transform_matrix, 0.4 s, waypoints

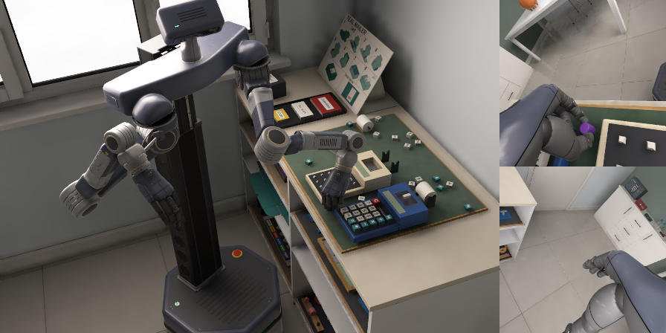R 276 -365 319, 1 0 -100, 100 1 1, 96, tips 15 -12 123, 21 106 124, 4 106 125, -13 107 122, -28 104 102. L 431 185 31, 0 -1 -100, -13 99 -1, 3, tips 15 -33 124, 16 -60 125, 6 -44 68, -10 -40 60, -21 -39 54. Base. Camera 1314 -1035 1406, -56 55 -62, 73 68 -7
right matrix: -0.006 1.000 0.005 0.276 1.000 0.006 0.002 -0.365 0.002 0.005 -1.000 0.319; gripper: 0.096; thumb: 0.015 -0.012 0.123; index: 0.021 0.106 0.124; middle: 0.004 0.106 0.125; ring: -0.013 0.107 0.122; little: -0.028 0.104 0.102
left matrix: -0.991 -0.133 0.000 0.431 -0.133 0.991 -0.008 0.185 0.001 -0.008 -1.000 0.031; gripper: 0.003; thumb: 0.015 -0.033 0.124; index: 0.016 -0.060 0.125; middle: 0.006 -0.044 0.068; ring: -0.010 -0.040 0.060; little: -0.021 -0.039 0.054
base: 0.000 0.000 0.000

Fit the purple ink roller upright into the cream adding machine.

left matrix: -0.991 -0.133 0.000 0.431 -0.133 0.991 -0.008 0.185 0.001 -0.008 -1.000 0.033; gripper: 0.000; thumb: 0.016 -0.048 0.119; index: 0.018 -0.045 0.119; middle: 0.006 -0.044 0.063; ring: -0.010 -0.041 0.057; little: -0.021 -0.040 0.052
